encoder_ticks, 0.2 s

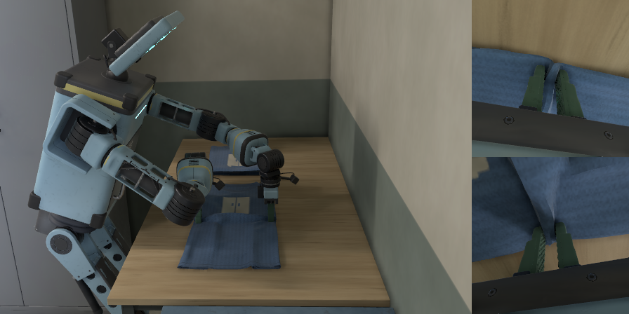R joints 77 18 -89 114 58 -95 95, 320 -21 16, 0 -1 -100, 0 -100 1, 15. L joints 91 -4 -87 45 74 -79 -130, 572 -18 17, 0 -1 -100, 0 -100 1, 16. Torso joints 456. Base. Camera 529 -1630 831, -4 94 -34, 100 3 -3
2928,2255,1039,3349,2706,969,3123,15,3086,2002,1060,2565,2886,1146,572,16,456,0,0,2048

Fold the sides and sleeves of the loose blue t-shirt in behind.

2926,2249,1039,3338,2708,971,3120,7,3083,2012,1060,2575,2884,1149,573,9,456,0,0,2048
